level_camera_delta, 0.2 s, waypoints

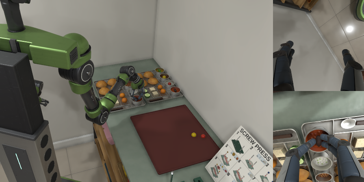R 35 1105 1415, 0 100 0, -95 0 -31, 12, tips 0 -15 145, 12 13 146, -12 14 147. L -658 1268 1460, 3 93 37, -35 36 -87, 126, tips 0 75 145, 12 -74 147, -12 -74 147. Base. Camera 2002, 2 59 80, 100 -3 0

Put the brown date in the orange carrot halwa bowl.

R500501500500500500488t500502499i500498499m500497499 L500500500 B500500500
